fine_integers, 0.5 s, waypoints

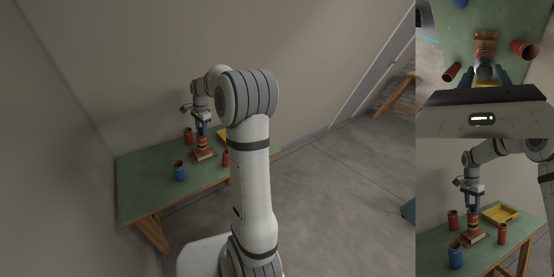R 592 34 188, 1 0 -100, 91 41 1, 50. Base. Camera 7 131 624, 75 -17 -64, -22 -97 0
59165,3371,18782,17115,26308,72,5026,0,0,0

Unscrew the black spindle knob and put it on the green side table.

59164,3373,18784,17116,26309,71,11,-24,0,0
